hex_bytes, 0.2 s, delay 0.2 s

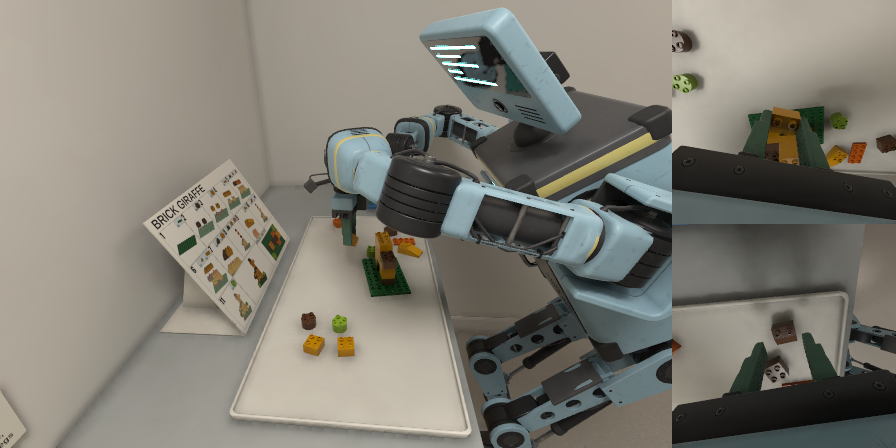R 174 469 1048, 0 100 1, 100 0 2, 44. L 15 402 752, 1 100 1, 27 -1 96, 30. Base. Camera 531, -2 44 90, 100 5 0

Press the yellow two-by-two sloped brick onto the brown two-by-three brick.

80080080080080080098B6988807F180C807CA3D09800800800
